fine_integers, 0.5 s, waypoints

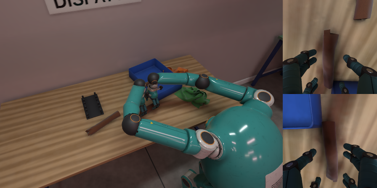R 528 176 68, 5 -1 -100, -100 -3 -5, 70, tips 0 -44 145, 12 43 146, -12 43 147. L 523 277 69, 4 0 -100, 100 4 4, 69, tips 0 44 146, 12 -42 147, -12 -43 147. Base. Camera -80 675 977, 57 -39 -72, -56 -83 1
52822,17593,6753,-22385,21662,-618,6980,0,-4408,14539,1152,4278,14647,-1151,4285,14665,52347,27729,6914,21556,22450,353,6923,0,4387,14564,1152,-4227,14681,-1151,-4265,14682,0,0,0

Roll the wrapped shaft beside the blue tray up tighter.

52738,17081,1927,-22929,21460,-152,7050,0,-4432,14538,1151,4329,14642,-1152,4335,14660,52053,27161,1732,21416,22937,-103,6945,0,4438,14566,1152,-4263,14682,-1151,-4324,14683,1,0,0
